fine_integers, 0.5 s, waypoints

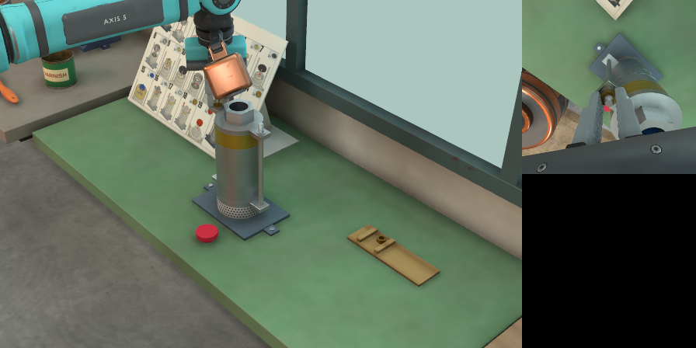R 824 -112 1030, 0 0 -100, 85 -52 0, 16. Camera 85 -1229 1779, 50 66 -57, 80 -60 0
82413,-11176,102962,-27384,-15398,14,1612

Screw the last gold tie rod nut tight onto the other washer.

82403,-11107,104176,-27377,-15393,20,3112
